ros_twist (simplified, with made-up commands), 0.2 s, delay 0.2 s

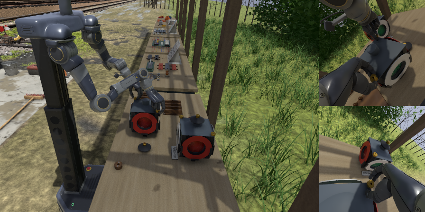R 536 -73 210, 0 1 -100, 85 -52 -1, 32, tips 15 23 124, 24 70 125, 6 71 125, -10 41 64, -21 39 58. L 379 83 212, 0 0 -100, -95 31 0, 18, tips 15 -31 124, 24 -64 125, 7 -64 125, -10 -40 60, -21 -39 54. Base. Camera 553 -1158 841, 0 87 -48, 100 3 5

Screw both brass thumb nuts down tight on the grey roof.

right_twist: {linear: {x: -0.004, y: -0.002, z: -0.004}, angular: {x: 0.00, y: 0.02, z: 1.50}}
right_gripper: {position: 0.032}
right_thumb: {thumb_x: 0.000, thumb_y: 0.000, thumb_z: 0.000}
right_index: {index_x: 0.000, index_y: 0.000, index_z: 0.000}
right_middle: {middle_x: 0.000, middle_y: 0.000, middle_z: 0.000}
right_ring: {ring_x: 0.000, ring_y: -0.005, ring_z: 0.004}
right_little: {little_x: 0.000, little_y: 0.000, little_z: 0.000}
left_twist: {linear: {x: 0.001, y: 0.001, z: 0.002}, angular: {x: -0.03, y: 0.02, z: -1.67}}
left_gripper: {position: 0.003}
left_thumb: {thumb_x: 0.000, thumb_y: 0.000, thumb_z: 0.000}
left_index: {index_x: 0.000, index_y: 0.000, index_z: 0.000}
left_middle: {middle_x: 0.000, middle_y: 0.000, middle_z: 0.000}
left_ring: {ring_x: 0.000, ring_y: 0.000, ring_z: 0.000}
left_little: {little_x: 0.000, little_y: 0.000, little_z: 0.000}
cmd_vel: {linear: {x: 0.000, y: 0.000}, angular: {z: 0.00}}
